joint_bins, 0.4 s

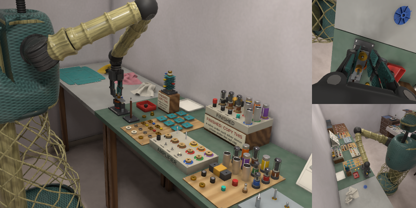R joints 118 22 45 126 96 49 1, 537 -28 108, -2 0 -100, 100 0 -2, 29. Torso joints 696. Base. Camera -320 -1737 819, 52 77 -38, 83 -55 2

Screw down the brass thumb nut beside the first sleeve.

128 123 130 132 125 127 138 65 128 128 128 128
